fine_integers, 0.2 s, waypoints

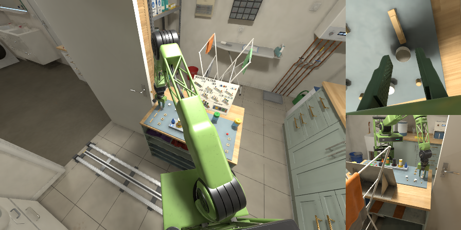R 884 180 875, 0 0 -100, 63 78 0, 38. Base. Head -8 50. Camera 17 184 1758, 64 -9 -77, -14 -99 0
88366,17978,87520,-10468,-29593,-7,3786,0,0,0,-1387,8716

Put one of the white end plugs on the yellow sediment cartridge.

88231,17986,85997,-10458,-29614,-23,3785,-8,-12,1,-1365,8718
